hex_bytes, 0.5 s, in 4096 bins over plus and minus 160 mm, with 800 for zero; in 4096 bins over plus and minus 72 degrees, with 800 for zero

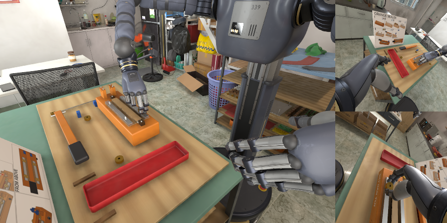R -105 343 562, 0 100 0, 36 0 -93, 19, tips 16 30 125, 23 63 125, 6 63 125, -10 43 56, -22 42 51. L 148 185 214, -19 57 80, 92 -18 34, 96, tips 15 12 123, 21 -106 124, 4 -106 125, -13 -107 122, -28 -104 102. Base. Camera 441, -2 54 84, 100 3 0

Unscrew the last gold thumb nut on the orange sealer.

8017FF8007FA800495F59800800800800800800800800800800800800800800800800800800800800800000800800800800800800800800800800800800800800800800800800
